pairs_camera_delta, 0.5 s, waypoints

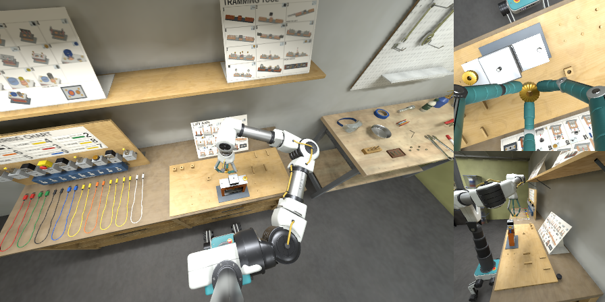R -3 110 858, 0 54 84, -77 -54 35, 22, tips 0 -17 198, 15 9 198, -15 8 199. Base. Camera 1074, 0 -54 -84

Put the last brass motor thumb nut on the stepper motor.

position x=-27 y=+51 z=+21 rotation rx=-0.5 ry=-8.1 rz=-12.9 grip=-15 thumb thumb_x=+0 thumb_y=+12 thumb_z=-4 index index_x=-18 index_y=-10 index_z=-7 middle middle_x=+18 middle_y=-10 middle_z=-7 | base forward=+0 left=+0 turn_left=+0.0
